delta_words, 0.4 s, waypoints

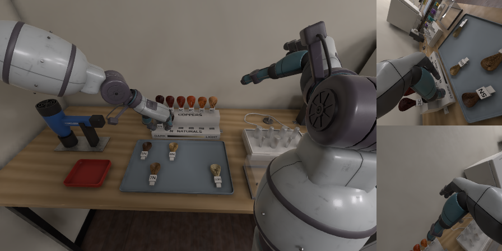R 195 139 402, -36 39 85, 80 -33 50, 119, tips 21 -14 152, 30 130 154, 6 130 155. L -118 448 538, -4 93 38, -100 -2 -4, 19, tips 21 -31 153, 22 -85 155, 9 -54 93. Camera 541, 0 63 78, 100 0 0

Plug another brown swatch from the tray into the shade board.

R left 1 tipaway 0t500500500 L left 44 down 2 near 29 tipnear 26 cw 2t500501501i500501500m500500500
